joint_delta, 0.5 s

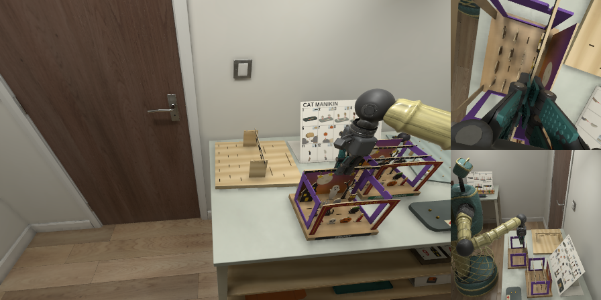R joints 137 83 50 121 -82 -94 -49, 555 -486 208, 0 0 -100, 100 -8 0, 2. Torso joints 612. Base. Camera 136 -17 673, 78 -13 -61, -16 -99 0

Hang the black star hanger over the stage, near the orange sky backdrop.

R489503488505485518499498 B500500500
